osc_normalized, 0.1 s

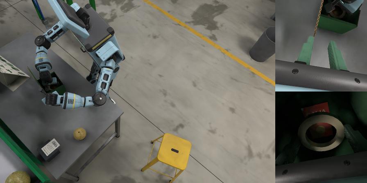R 469 -2 69, -5 -10 -99, 91 -42 0, 88. L 536 208 277, 0 -58 -82, -100 -5 3, 30. Base. Camera 527 1043 1647, -35 -31 -88, -78 62 9

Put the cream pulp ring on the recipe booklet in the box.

[-0.005, 0.003, -0.098, -0.049, 0.024, -0.003, -0.54, 0.000, 0.000, 0.000, 0.000, 0.000, 0.000, 0.45, 0.000, 0.000, 0.000]
